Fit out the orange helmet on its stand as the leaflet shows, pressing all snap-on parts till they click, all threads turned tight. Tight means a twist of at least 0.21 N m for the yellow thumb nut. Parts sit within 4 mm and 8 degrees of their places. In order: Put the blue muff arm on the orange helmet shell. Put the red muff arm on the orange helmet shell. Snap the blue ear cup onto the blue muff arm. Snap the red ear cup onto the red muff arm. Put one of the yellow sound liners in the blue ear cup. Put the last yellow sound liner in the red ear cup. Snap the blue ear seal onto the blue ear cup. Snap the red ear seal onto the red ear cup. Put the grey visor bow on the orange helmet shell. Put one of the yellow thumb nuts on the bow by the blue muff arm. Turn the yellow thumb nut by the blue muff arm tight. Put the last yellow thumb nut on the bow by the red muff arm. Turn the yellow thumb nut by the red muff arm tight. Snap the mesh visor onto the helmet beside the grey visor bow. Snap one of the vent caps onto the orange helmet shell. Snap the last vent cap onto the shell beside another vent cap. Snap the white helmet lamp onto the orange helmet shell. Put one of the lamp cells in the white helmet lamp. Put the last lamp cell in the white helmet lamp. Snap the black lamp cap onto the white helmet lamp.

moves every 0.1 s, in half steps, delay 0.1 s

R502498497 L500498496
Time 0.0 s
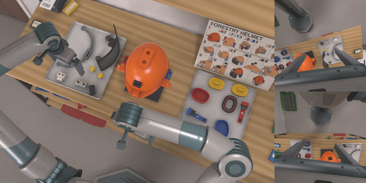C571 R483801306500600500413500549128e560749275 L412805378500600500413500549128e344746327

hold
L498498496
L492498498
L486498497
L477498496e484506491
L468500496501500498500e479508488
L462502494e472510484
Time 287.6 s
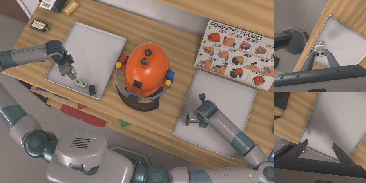C571 R557898336500600500600500494111e608826268 L400876398505600498489503599047e316806377

L620414451506640494500e603450570
L628424448506640497500e622446573
L639430445506632497500
L647436443507624499500
L654440440507612499500
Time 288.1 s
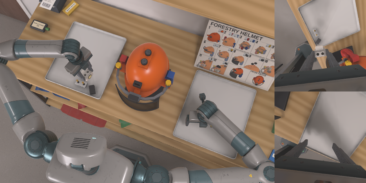C571 R557898336500600500600500494111e608826268 L424860389504600497573499569047e340795391

L657444437506602501500e683456555
L659448434504592500500e688458542
L659452434504588500500e691460528
L657456433504586500500e692466514
L654462435503582502500e684474503
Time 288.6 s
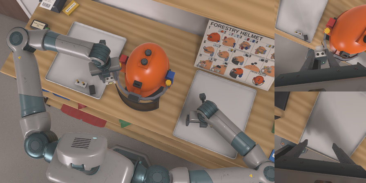C571 R557898336500600500600500494111e608826268 L455850377501600499600499508047e376787400

L631480443502574501500
L604496453502560501500
L564506472501540498500
L531504485501522498500
hold
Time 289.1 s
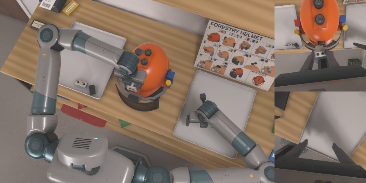C571 R557898336500600500600500494111e608826268 L478847369499600500594501466047e400786400

hold
L499500497
hold
hold
hold
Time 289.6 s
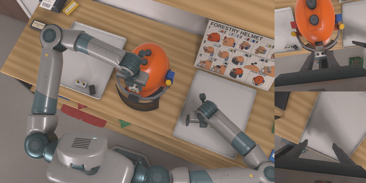C571 R557898336500600500600500494111e608826268 L479847368500600500593500464047e400786400

hold
L494498499
hold
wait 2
L496508500
L495516502
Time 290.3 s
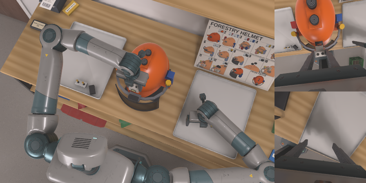C571 R557898336500600500600500494111e608826268 L479847368500600500593500464047e400786400

L494518503
L495514502
hold
hold
hold
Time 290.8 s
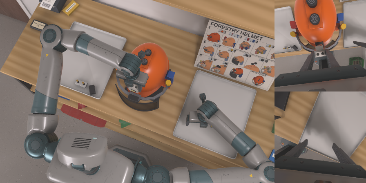C571 R557898336500600500600500494111e608826268 L478850369500600500593500464047e400788400

hold
L497500501498500499490
L498504499498502499500
L498508499
L498512499
L498514499
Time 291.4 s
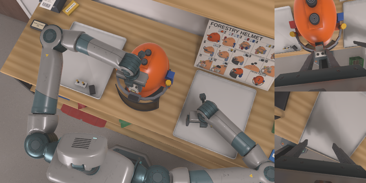C571 R557898336500600500600500494111e608826268 L478851369500600499593500463047e399790401

L498514499
L497514498
L497514498
L497514498
L498514499
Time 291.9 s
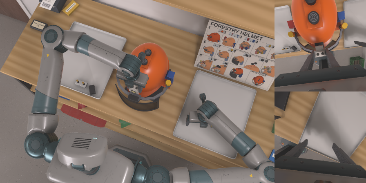C571 R557898336500600500600500494111e608826268 L478854369500600499593500463047e399792401

L498514499
L498512499
L497514498
L497516498
L497518498
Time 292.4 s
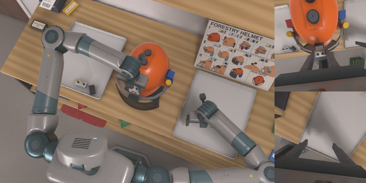C571 R557898336500600500600500494111e608826268 L478856369501600500593499463047e399793402

L497522498
L497524498
hold
hold
hold
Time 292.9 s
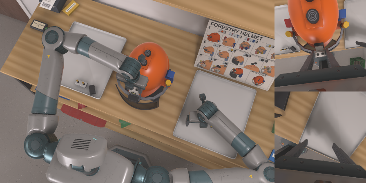C571 R557898335500600500600500494111e608826268 L478858368500600500593500463047e400794402

L498504503e497500501
L498492503e498494499
L498490503e499488497
L498490503500500500513e498494499
hold
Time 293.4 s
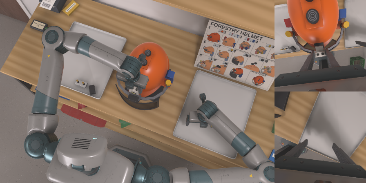C571 R557898336500600500600500494111e608826268 L478857369500600498593500463049e400793401

hold
hold
hold
hold
L497478498500498500500
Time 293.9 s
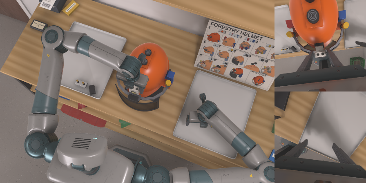C571 R557898336500600500600500494111e608826268 L478857369500600499593500463060e399792401

L494456499500494500500
L481438505501482498500
L463434513501468498464
L432444526502454497500
L406460536502444497500e392470496
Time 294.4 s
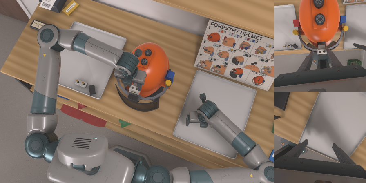C571 R557898336500600500600500494111e608826268 L474847371501600500597499476027e394786400

L380490545502436497500
L363520547500430496500
L360552545499432497500
L361576543498434499500
L366592542499442502500e359560482
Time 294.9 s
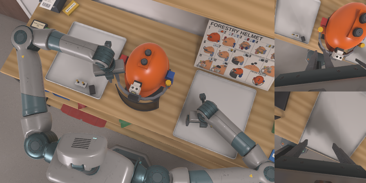C571 R557898336500600500600500494111e608826268 L450851380504600502598496520024e365789399

L371602542499446502500
L375608542498452503500
L379610544498456503500
L382614546498462503500
L384614547498466503500
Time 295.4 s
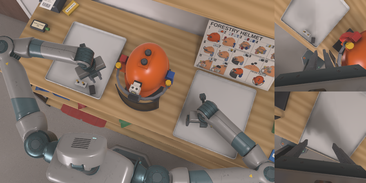C571 R557898336500600500600500494111e608826268 L426872388502600501586498551024e340803393

L388612547499472502500
L394606546499478502500e414554449
L408592540
L426574534
L451548521502496501500
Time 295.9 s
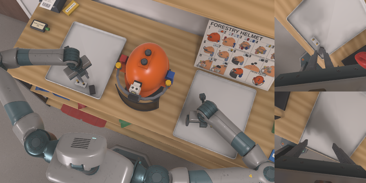C571 R557898336500600500600500494111e608826268 L406892397501600499578500562024e323814383

L474526510
hold
hold
hold
hold
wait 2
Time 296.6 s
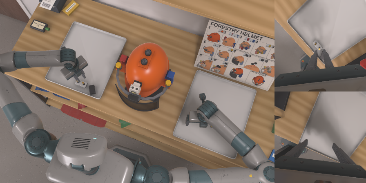C571 R557898336500600500600500494111e608826268 L403895398500600500578500563024e320815381

L501498498
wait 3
L497532494
L494564490500502500500
L494584490
L497580494
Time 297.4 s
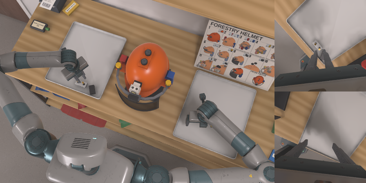C571 R557898336500600500600500494111e608826268 L403901397500600500578500563024e321819381

L498556496
L499532497
hold
hold
hold
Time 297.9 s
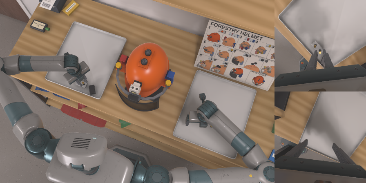C571 R557898336500600500600500494111e608826268 L403910397500600500578500562024e321822382

L498500499500500500483
hold
hold
hold
hold
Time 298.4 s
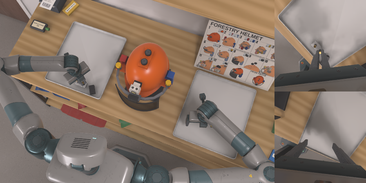C571 R557898336500600500600500494111e608826268 L403910397500600500578500562009e321822382

L499498497500500500497
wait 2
L500478500
L501454498
L504434498
Re499502502 L508422493500498500500e502462504
L526404487497494498500e514454512
L544388479495488497500e528446520
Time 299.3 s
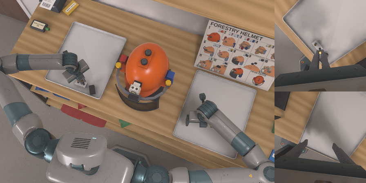C571 R557898336500600500600500494111e608826268 L404900397500600500578500563009e321817382

L564372472491482495500e543440529
Re500500504 L574362466490478494500
L581356466490474494500
L585354463489470496500
L592360463490464497500
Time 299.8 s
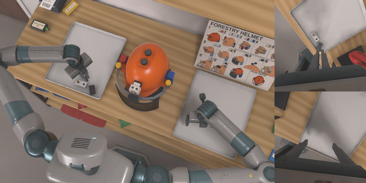C571 R557898336500600500600500494111e608826268 L417875392504600495569501573009e330804388

L598366461493462501500
L609380458496464502500
L621394453500466504500e632412535
L631410448502472504500e649412529
L637422444504476505500
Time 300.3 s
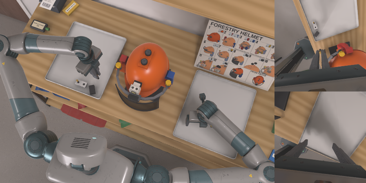C571 R557898336500600500600500494111e608826268 L437851385505600493549503587009e352788395

L640434439506480506500
L641442437506482506500
L641450437507486504500e670434492
L637458437507490504500e664442482
L617478447e640460480
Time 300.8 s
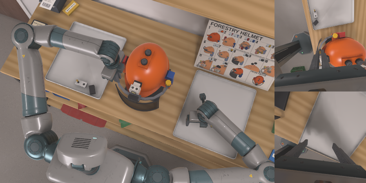C571 R557898336500600500600500494111e608826268 L465839374501600497538502593009e385773396

L592498455504498500500
L557508472503500499500
hold
hold
hold
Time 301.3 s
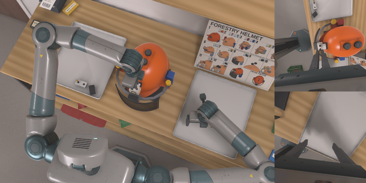C571 R557898336500600500600500494111e608826268 L480839368500600500536500593009e399771394

hold
hold
L501508498501500498500
L501516498502500497500
L500518500
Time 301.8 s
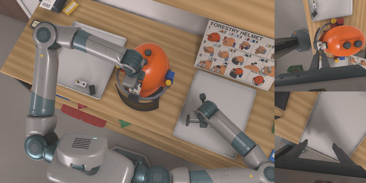C571 R557898336500600500600500494111e608826268 L481839368500600500537500593009e400771394

L498512499
L498506499
hold
hold
hold
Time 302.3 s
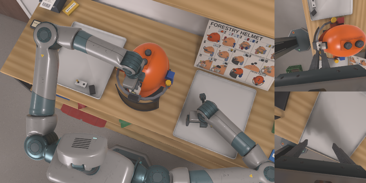C571 R557898336500600500600500494111e608826268 L481842368501600501536499593009e400772395

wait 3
L496498500
hold
hold
L497500498
L494504499501500503500
L494508499
L496510500
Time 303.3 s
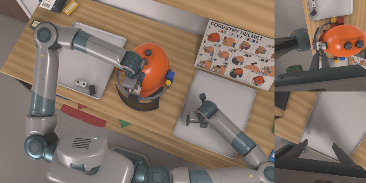C571 R557898336500600500600500494111e608826268 L481842368501600501536499593009e400772395

L497512498
L498514499
L497514498
L497514498
L497514498
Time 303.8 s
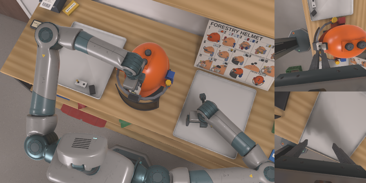C571 R557898336500600500600500494111e608826268 L481845368500600501536499593009e400774395

L498496499
hold
hold
L497494498
hold
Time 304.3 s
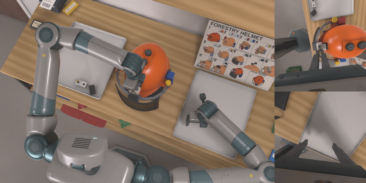C571 R557898336500600500600500494111e608826268 L481845368500600501536499593009e400774395

hold
L497496498
L497492498
L497488498
L497486498
L497486498
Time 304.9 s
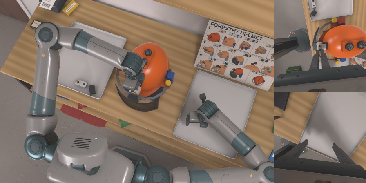C571 R557898336500600500600500494111e608826268 L481844368500600501536499593009e400773395

L497486498
L497486498
hold
hold
hold
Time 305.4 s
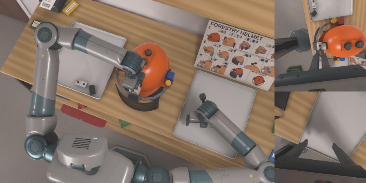C571 R557898336500600500600500494111e608826268 L480841368500600501537499593009e400772395

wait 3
L497502501
L496506502
L496510502
L497512501
L497514498
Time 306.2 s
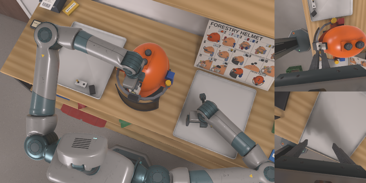C571 R557898336500600500600500494111e608826268 L480843368500600501536499593009e400773395

L497514498
L497514498
L497514498
L497498498
hold
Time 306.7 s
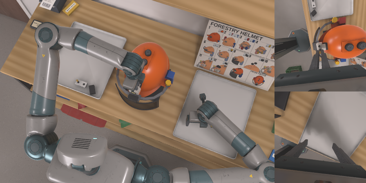C571 R557898335500600500600500494111e608826268 L480845368500600501536499593009e400774396

hold
hold
hold
hold
hold
hold
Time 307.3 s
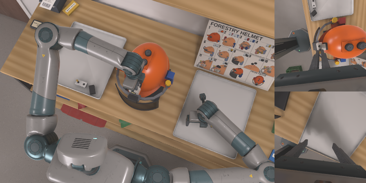C571 R557898336500600500600500494111e608826268 L480844368500600501536499593009e400774396

L498496499
L498494499
L498490499
L498486499
L497484498
L497484498
hold
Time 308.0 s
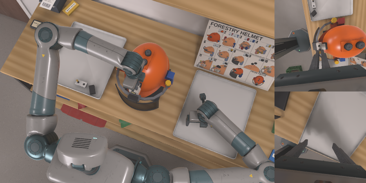C571 R557898336500600500600500494111e608826268 L480842368500600501537499593009e400773395

hold
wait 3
L497498498
L497500498503500499500
L496502495
L497504494
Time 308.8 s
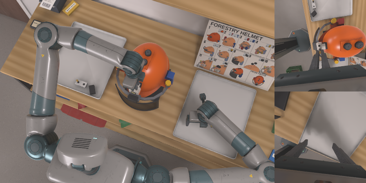C571 R557898336500600500600500494111e608826268 L480842368500600501536499593009e400773395

L495506493
L496508495
L498510496
L497512498
L497514498
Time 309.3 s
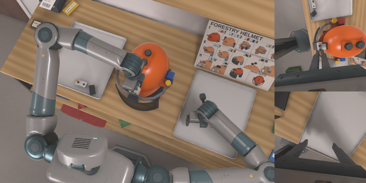C571 R557898336500600500600500494111e608826268 L480843367500600502537498593009e400773395

L497514498
L498514499
L498514499
L497498498
hold
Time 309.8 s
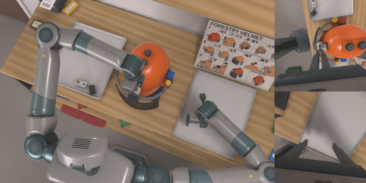C571 R557898336500600500600500494111e608826268 L480846367500600502536498593009e400775396

hold
hold
L497496498
hold
L497496501
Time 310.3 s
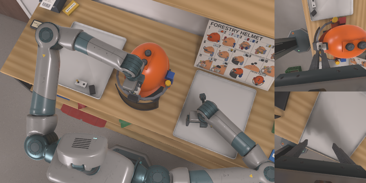C571 R557898336500600500600500494111e608826268 L480845367500600502537498593009e400774396

L497492501
L498490499
L497486498
L497486498
L497484498
L497486498
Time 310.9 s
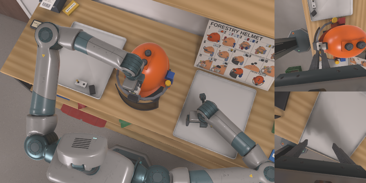C571 R557898336500600500600500494111e608826268 L480843367500600502536498593009e400773395

hold
hold
L497496498
hold
hold
hold
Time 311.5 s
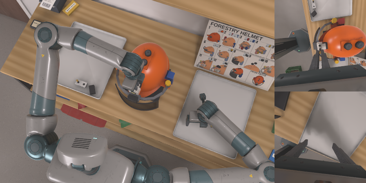C571 R557898336500600500600500494111e608826268 L480842367500600502536498593009e400773395

L498500499503500499500
L500504500
L500506500505500498500
L500510500
L497512501
L497514501
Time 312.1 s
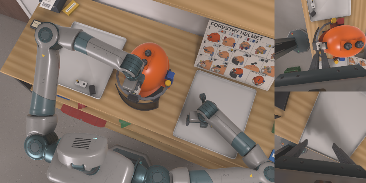C571 R557898336500600500600500494111e608826268 L481843368501600505536496593009e401773395

L497514501
L498514499
L498514499
L497498498
hold
